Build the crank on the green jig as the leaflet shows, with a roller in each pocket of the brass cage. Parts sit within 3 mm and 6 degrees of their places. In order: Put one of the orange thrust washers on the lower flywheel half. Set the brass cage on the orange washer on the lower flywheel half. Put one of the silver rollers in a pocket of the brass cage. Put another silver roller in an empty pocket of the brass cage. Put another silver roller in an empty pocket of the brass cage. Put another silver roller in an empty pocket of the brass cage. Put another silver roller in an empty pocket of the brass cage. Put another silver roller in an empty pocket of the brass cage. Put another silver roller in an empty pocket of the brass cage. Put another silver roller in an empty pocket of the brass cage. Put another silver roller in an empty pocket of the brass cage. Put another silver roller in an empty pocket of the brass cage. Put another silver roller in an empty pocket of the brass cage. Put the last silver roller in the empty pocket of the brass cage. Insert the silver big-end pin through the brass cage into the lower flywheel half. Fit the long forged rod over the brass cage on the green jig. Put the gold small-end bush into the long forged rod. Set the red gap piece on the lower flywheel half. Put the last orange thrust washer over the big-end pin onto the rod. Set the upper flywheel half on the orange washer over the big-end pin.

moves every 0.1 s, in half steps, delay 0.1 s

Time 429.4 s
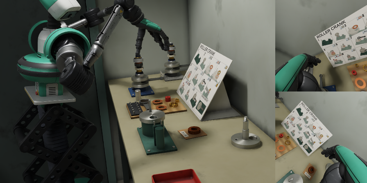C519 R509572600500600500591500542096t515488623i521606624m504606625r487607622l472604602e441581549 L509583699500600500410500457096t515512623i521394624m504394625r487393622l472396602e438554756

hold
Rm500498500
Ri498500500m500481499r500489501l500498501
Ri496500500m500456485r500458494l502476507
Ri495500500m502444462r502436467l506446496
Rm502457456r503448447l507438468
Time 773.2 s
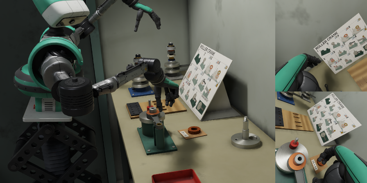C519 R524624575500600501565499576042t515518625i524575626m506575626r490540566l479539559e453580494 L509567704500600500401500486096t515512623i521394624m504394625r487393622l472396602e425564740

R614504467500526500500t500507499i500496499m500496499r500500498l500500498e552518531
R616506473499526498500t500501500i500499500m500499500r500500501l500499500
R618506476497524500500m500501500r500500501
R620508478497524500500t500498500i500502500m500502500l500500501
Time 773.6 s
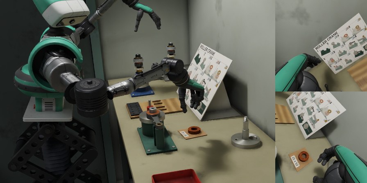C519 R547625568500600501577499564035t515522624i524572625m506572625r490540565l478539559e465584501 L509567704500600500401500486096t515512623i521394624m504394625r487393622l472396602e425564740

R619508480499526498500i500501500
R619510483499526498500
R619510486499524498500
R613510488498524497500e564496579
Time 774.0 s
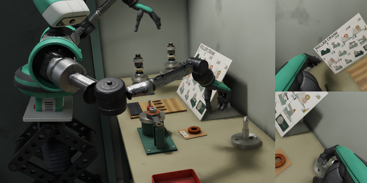C519 R571627564499600501587501550038t515520624i524573625m506574625r490540566l478539559e478587515 L509567704500600500401500486096t515512623i521394624m504394625r487393622l472396602e425564740

R604512490498522497500e560488583
R582514492498514497500
R558514496
R529508498
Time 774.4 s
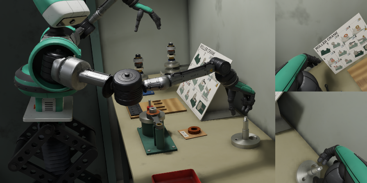C519 R590630562499600501592501539039t515520624i524573625m506574625r490540566l478539559e488585530 L510567705500600500401500486096t515512623i521394624m504394625r487393622l472396602e425565740

R510502500499502498500
R502500499499502498500
hold
hold
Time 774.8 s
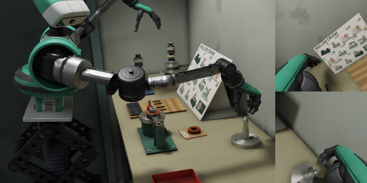C519 R592631561500600500592500538039t515520624i524573625m506574625r490540566l478539559e489585532 L509567704500600500401500486096t515512623i521394624m504394625r487393622l472396602e425564740

hold
hold
R499516496
R500534490
R498550491
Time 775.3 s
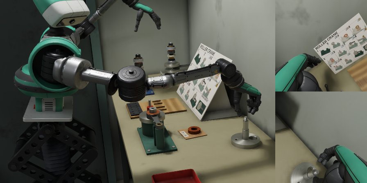C519 R592633561500600500592500538039t515520624i524573625m506574625r490540566l478539559e489587532 L509567704500600500401500486096t515512623i521394624m504394625r487393622l472396602e425564740

R499552496
R500556500
R500554500
R500548500
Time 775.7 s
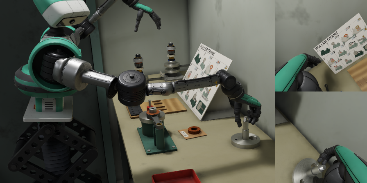C519 R592644560499600500592500538039t515520624i524573625m506574625r490540566l478539559e489591534 L509567704500600500401500486096t515512623i521394624m504394625r487393622l472396602e425565740

R500536500
R500520500
hold
hold
